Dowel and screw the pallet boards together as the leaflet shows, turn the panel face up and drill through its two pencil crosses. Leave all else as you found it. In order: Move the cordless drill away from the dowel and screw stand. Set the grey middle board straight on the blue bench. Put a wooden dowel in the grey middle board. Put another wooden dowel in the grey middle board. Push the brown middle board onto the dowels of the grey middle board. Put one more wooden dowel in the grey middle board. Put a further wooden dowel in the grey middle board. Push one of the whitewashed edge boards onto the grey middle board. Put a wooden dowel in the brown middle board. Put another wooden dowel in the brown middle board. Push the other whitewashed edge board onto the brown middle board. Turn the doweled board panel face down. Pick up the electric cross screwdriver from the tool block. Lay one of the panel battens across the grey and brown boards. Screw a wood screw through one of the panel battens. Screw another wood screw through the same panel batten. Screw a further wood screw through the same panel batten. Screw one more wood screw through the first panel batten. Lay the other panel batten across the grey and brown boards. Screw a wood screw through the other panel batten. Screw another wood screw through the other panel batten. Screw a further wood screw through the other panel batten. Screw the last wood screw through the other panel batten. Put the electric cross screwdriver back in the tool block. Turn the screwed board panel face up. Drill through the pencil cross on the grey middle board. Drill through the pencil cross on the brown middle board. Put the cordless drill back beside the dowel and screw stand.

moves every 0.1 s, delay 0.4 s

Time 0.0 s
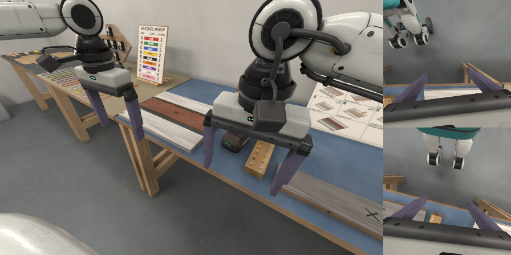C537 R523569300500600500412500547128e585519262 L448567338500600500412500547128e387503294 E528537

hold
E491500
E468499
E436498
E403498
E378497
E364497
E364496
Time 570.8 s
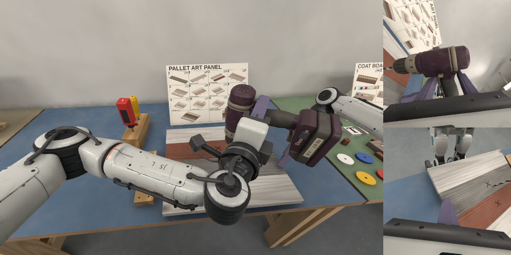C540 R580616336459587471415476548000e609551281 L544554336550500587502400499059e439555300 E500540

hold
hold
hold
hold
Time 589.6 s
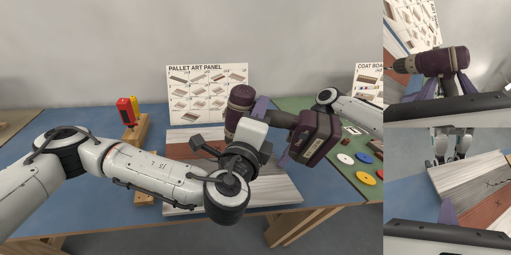C540 R580616336459587471415476548000e609551281 L544554335550501587503400500059e439554300 E500540

hold
hold
hold
hold
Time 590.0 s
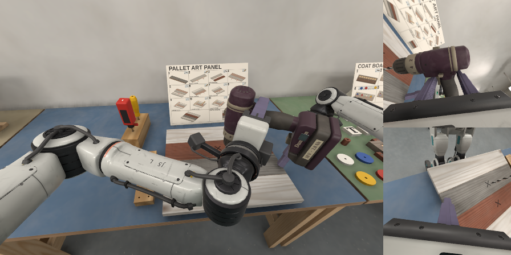C540 R580616336459587471415476548000e609551281 L544555335550505587505400503059e439554300 E500540

hold
hold
hold
hold
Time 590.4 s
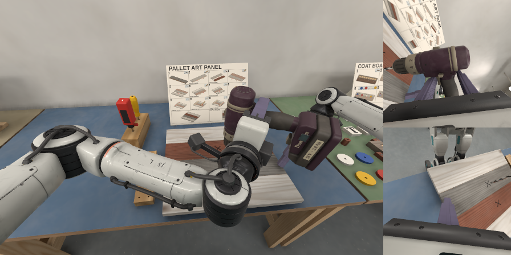C540 R580616336459587471415476548000e609551281 L544555334550505587505400504059e439554300 E500540

hold
hold
hold
hold
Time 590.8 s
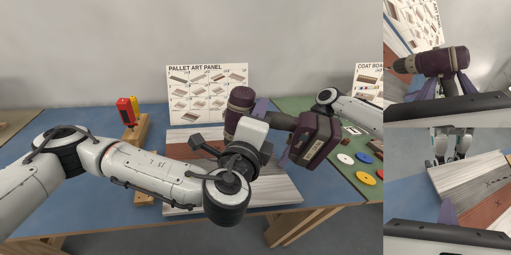C540 R580616336459587471415476548000e609551281 L544555334550505587505400504059e439554300 E500540

hold
hold
hold
hold
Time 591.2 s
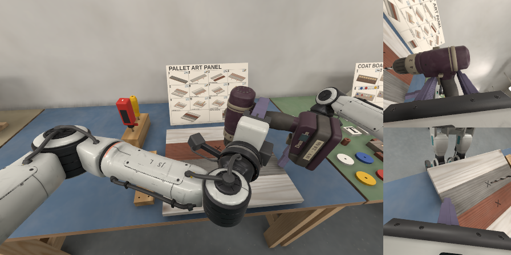C540 R580616336459587471415476548000e609551281 L544555334550505587505400504059e439554300 E500540

hold
hold
hold
hold
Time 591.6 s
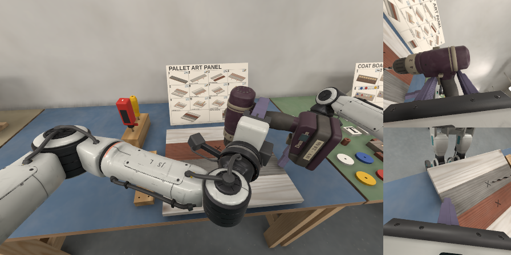C540 R580616336459587471415476548000e609551281 L544555334550505587505400504059e439554300 E500540

hold
hold
hold
hold
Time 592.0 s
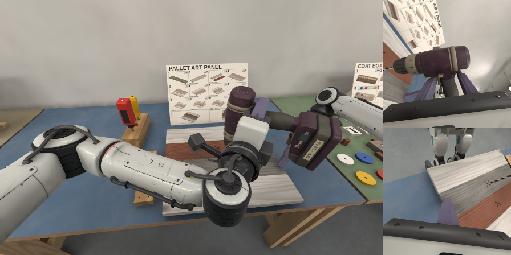C540 R580616336459587471415476548000e609551281 L544555334550505587505400504059e439554300 E500540

hold
hold
hold
hold
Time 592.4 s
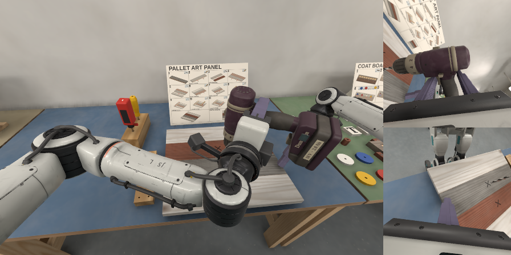C540 R580616336459587471415476548000e609551281 L544555334550505587505400504059e439554300 E500540

hold
hold
hold
hold
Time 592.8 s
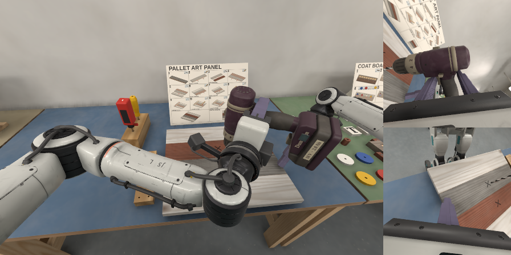C540 R580616336459587471415476548000e609551281 L544555334550505587505400504059e439554300 E500540

hold
hold
hold
hold
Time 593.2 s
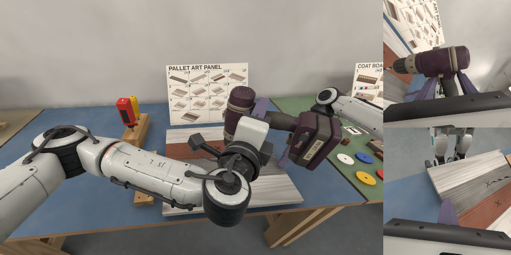C540 R580616336459587471415476548000e609551281 L544555334550505587505400504059e439554300 E500540

hold
hold
hold
hold
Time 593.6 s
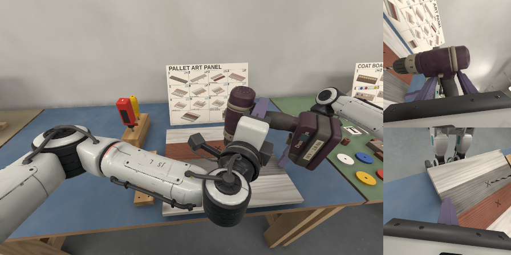C540 R580616336459587471415476548000e609551281 L544555334550505587505400504059e439554300 E500540

hold
hold
hold
hold
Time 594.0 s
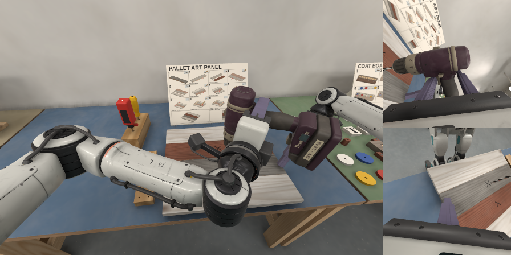C540 R580616336459587471415476548000e609551281 L544555334550505587505400504059e439554300 E500540

hold
hold
hold
hold
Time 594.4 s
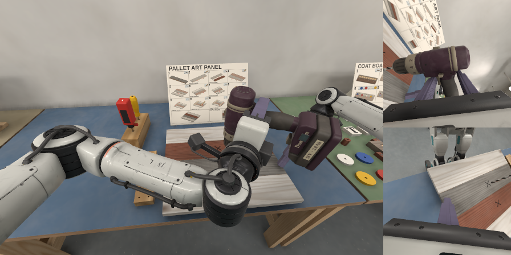C540 R580616336459587471415476548000e609551281 L544555334550505587505400504059e439554300 E500540

hold
hold
hold
hold
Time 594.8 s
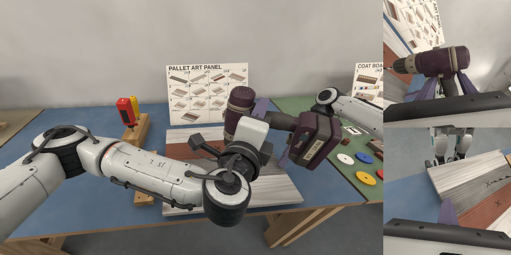C540 R580616336459587471415476548000e609551281 L544555334550505587505400504059e439554300 E500540

hold
L500498500500500499500
L500501500
L500502500
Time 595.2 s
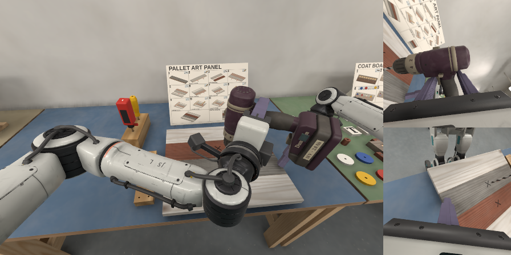C540 R580616336459587471415476548000e609551281 L544555334550505587505400504059e439554300 E500540

L500501500
L499500500499500499500e500498500
hold
L500497499
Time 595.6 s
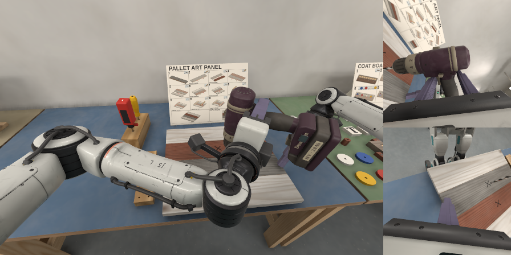C540 R580616336459587471415476548000e609551281 L544556334550506586505400504059e439554300 E500540

L500498499
L500498500
L500498500
L500498500
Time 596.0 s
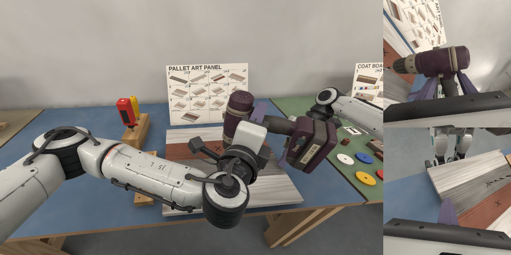C540 R580617336459587471415476548000e609551281 L544558335550507586506400505059e439555300 E500540

L500498500
L500499500
L500500500
L500501500
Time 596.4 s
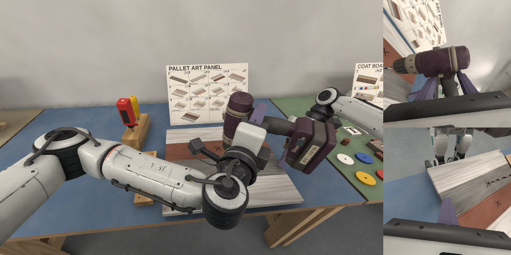C540 R580617336459587471415476548000e609551281 L544559334550507586506400504059e439555299 E500540

L499502500
hold
L499503501
hold
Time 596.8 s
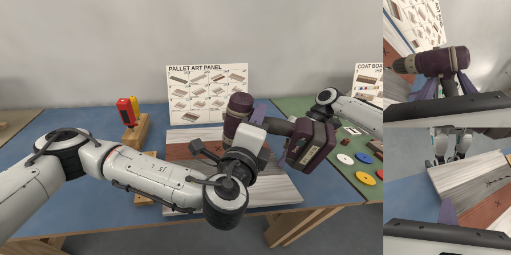C540 R580617336459587471415476548000e609551281 L544559334550506586506400504059e439555300 E500540

L499503501
hold
L499504501
hold
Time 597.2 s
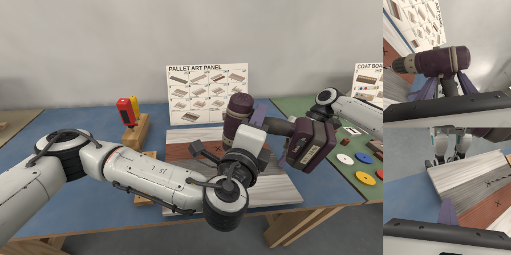C540 R580617336459587471415476548000e609551281 L544559334550505586505400503059e439556299 E500540

L498504501
L498505501
hold
hold
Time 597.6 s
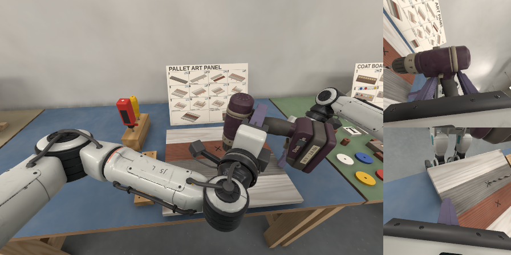C540 R580617336459587471415476548000e609551281 L544559334550505587505400503059e439556299 E500540

L498505502
L498506502
hold
hold
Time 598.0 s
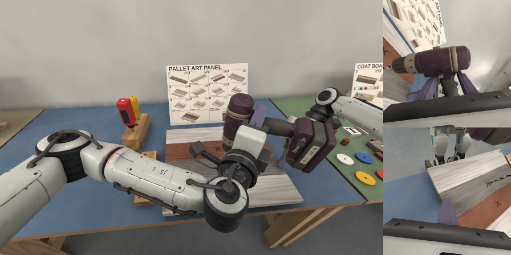C540 R580617337459587471415476548000e609551281 L544560334550505586505400503059e439556299 E500540

L498506502
hold
L498507502
hold
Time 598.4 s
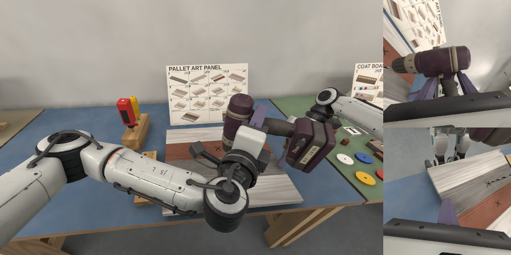C540 R580617337459587471415476548000e609551281 L544560334550505587504400503059e439557299 E500540

L498507501
hold
L498507502
L498507502
